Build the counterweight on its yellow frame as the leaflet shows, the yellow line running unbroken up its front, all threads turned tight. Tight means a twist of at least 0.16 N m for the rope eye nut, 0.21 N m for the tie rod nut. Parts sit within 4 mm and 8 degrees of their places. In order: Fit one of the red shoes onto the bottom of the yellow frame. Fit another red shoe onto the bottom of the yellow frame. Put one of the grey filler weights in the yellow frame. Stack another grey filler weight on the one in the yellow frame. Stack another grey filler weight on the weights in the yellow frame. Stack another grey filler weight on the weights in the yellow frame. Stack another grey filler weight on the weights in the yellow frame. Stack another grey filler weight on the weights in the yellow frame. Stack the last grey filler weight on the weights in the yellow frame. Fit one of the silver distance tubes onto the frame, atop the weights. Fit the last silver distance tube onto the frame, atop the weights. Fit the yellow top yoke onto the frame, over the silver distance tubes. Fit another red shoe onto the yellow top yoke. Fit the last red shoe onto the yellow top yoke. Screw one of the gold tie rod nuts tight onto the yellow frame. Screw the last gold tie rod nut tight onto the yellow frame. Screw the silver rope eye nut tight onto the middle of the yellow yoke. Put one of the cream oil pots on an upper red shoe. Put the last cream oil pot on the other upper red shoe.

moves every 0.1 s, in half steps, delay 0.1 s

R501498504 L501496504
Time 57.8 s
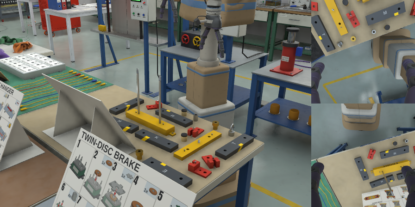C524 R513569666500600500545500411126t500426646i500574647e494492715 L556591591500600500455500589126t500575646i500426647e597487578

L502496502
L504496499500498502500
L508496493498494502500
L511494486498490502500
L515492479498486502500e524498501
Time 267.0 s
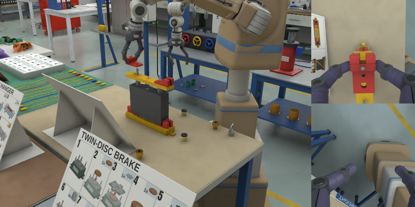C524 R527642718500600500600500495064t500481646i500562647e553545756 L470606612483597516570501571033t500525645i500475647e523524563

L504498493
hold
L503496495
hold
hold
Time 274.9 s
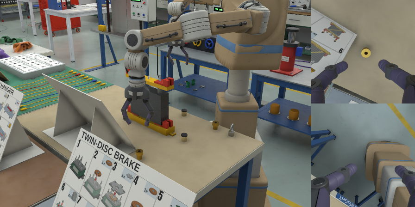C524 R527642718500600500600500495064t500481646i500562647e553545756 L481644523500600501600500493051t500534646i500466647e531553515

L505558477498438500500
L505556487500458502500
L506542493500478502500
L502518498
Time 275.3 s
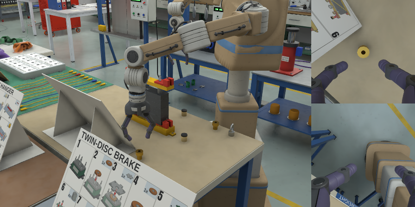C524 R527642718500600500600500495064t500481646i500562647e553545756 L482655520500600500597500526051t500534646i500466647e530561516

hold
hold
L504496501
hold
hold
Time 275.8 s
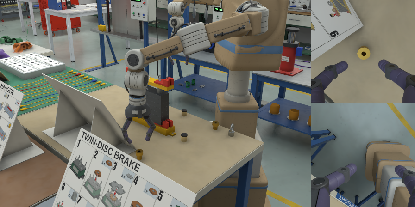C524 R527642718500600500600500495064t500481646i500562647e553545756 L482656520500600500596500526051t500534646i500466647e530561516

hold
hold
L503496505
hold
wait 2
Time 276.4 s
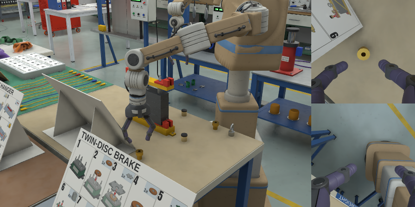C524 R527642718500600500600500495064t500481646i500562647e553545756 L482656520500600500596500526051t500534646i500466647e530561516

L504520501t500497499i500504499
L504544501t500489497i500516496
L504550501t500495499i500507499
L503544503500500500500t500488497i500517496
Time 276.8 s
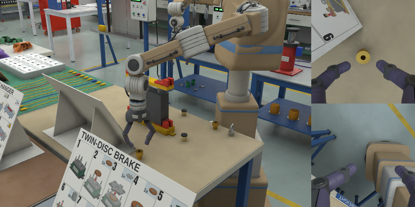C524 R527642718500600500600500495064t500481646i500562647e553545756 L482663520500600500596500526033t500526645i500476645e529566519

L504534501t500504501i500493502
L504524501
L504512501
Lt500503501
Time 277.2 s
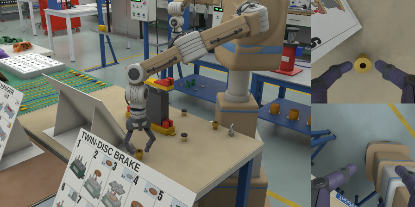C524 R527642718500600500600500495064t500481646i500562647e553545756 L482669520500600500596500526042t500530645i500471646e528570522

hold
hold
Lt500495500i500505500
hold
Lt500495500
